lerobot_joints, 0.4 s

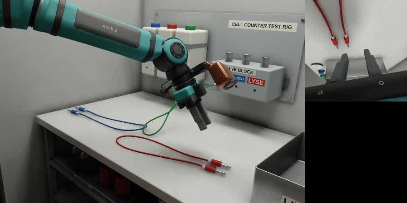R joints 12 3 106 -29 51 60, 724 -221 110, 29 -44 -85, 84 54 0, 34. Camera 167 -813 421, 51 81 -30, 85 -53 3
{"j1.pos": 11.5, "j2.pos": 2.6, "j3.pos": 105.7, "j4.pos": -28.8, "j5.pos": 51.4, "j6.pos": 59.9, "grip.pos": 31}

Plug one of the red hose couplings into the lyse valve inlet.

{"j1.pos": 13.3, "j2.pos": 4.3, "j3.pos": 108.1, "j4.pos": -32.6, "j5.pos": 50.9, "j6.pos": 68.9, "grip.pos": 31}
